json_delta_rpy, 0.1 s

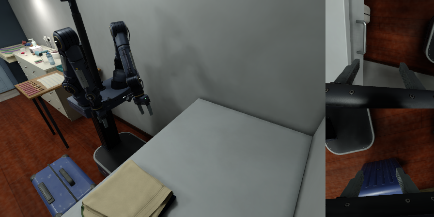R 264 -194 881, 2 0 -100, 99 -11 1, 66. L 462 20 917, 33 0 -94, -94 1 -33, 80. Base. Camera 1178 -582 1600, -56 59 -58, 76 64 -8

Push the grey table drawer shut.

{"left": {"position": {"x": -7.2, "y": 2.9, "z": 7.4}, "rotation": {"roll": 0.2, "pitch": 1.1, "yaw": -0.1}}}
